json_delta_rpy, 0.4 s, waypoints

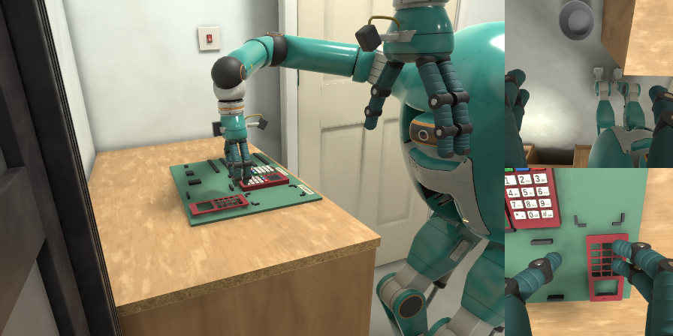R 554 -160 72, -1 1 -100, -3 100 1, 53, tips 0 -38 145, 12 32 146, -12 32 146. L 414 217 243, 0 0 -100, 0 -100 0, 126, tips 0 75 145, 12 -74 147, -12 -74 147. Base. Camera 735 570 354, -27 -90 -33, -95 31 -5

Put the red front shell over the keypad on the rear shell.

{"right": {"position": {"x": 31.2, "y": 28.3, "z": -14.5}, "rotation": {"roll": 0.0, "pitch": -0.2, "yaw": 0.0}, "grip": 0.40, "thumb": {"thumb_x": 0.0, "thumb_y": 3.6, "thumb_z": 0.3}, "index": {"index_x": 0.0, "index_y": 1.3, "index_z": 0.2}, "middle": {"middle_x": 0.0, "middle_y": 1.2, "middle_z": 0.2}}, "left": {"position": {"x": 0.0, "y": -0.1, "z": 0.0}}}
